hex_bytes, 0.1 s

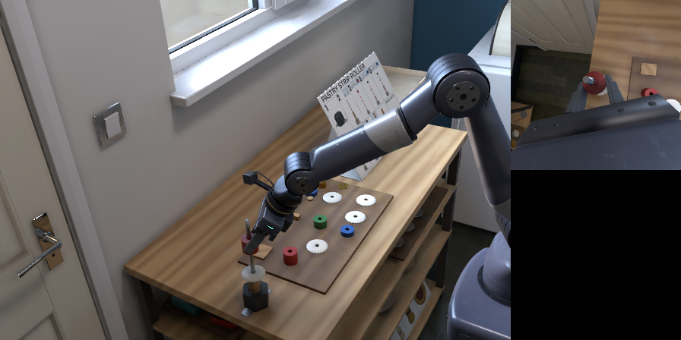R -78 793 971, -53 84 11, 18 -1 98, 36. Base. Camera 984, -5 53 85, 100 9 0

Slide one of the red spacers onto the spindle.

78B8038A5800800800FFD800800800
